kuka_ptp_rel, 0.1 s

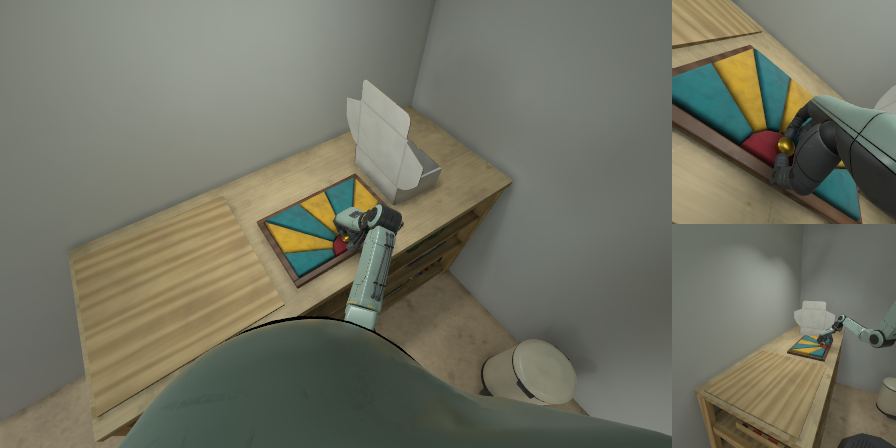R joints 32 15 86 29 -79 -51, 599 -196 36, -1 1 -100, 94 33 -1, 14, tips 22 33 129, 24 78 130, 8 54 76, -14 52 68. Torso joints 763. Base. Camera 100 -20 872, 56 -15 -82, -27 -96 0

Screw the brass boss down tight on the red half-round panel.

PTP_REL {A1 -1.36, A2 -1.65, A3 2.21, A4 -4.45, A5 2.65, A6 8.57}
GRIP(0.0)
